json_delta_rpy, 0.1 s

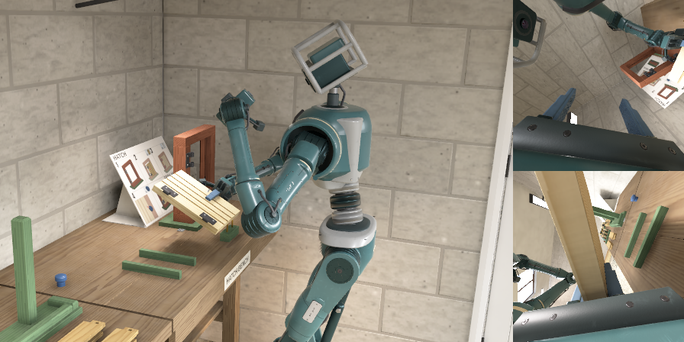R 425 81 169, 6 100 -2, 47 -5 -88, 22. L 283 205 528, 26 -96 -7, 68 23 -70, 80. Base. Camera -299 1933 804, 28 -93 -25, -96 -29 4

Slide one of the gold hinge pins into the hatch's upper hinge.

{"right": {"position": {"x": -1.9, "y": -21.9, "z": 3.8}, "rotation": {"roll": 0.0, "pitch": -3.4, "yaw": -0.2}, "grip": 0.00}, "left": {"position": {"x": 1.3, "y": -8.8, "z": -0.8}, "rotation": {"roll": -5.3, "pitch": 5.0, "yaw": -3.8}, "grip": 0.70}}
